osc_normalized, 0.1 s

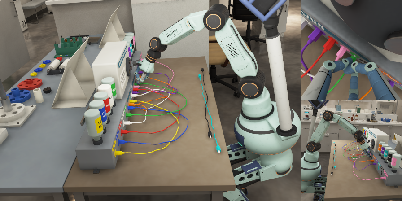R 544 -256 62, 51 -11 -85, -5 -99 10, 5, tips 0 -6 145, -11 -5 127, -6 13 149. Base. Camera 560 1313 767, -4 -88 -47, -99 9 -9

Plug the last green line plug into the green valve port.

[0.000, 0.000, 0.000, 0.000, 0.000, 0.000, 1.00, 0.000, 0.000, 0.000, 0.000, 0.000, 0.000, 0.000, 0.000, 0.000, 0.000, 0.000, 0.000]
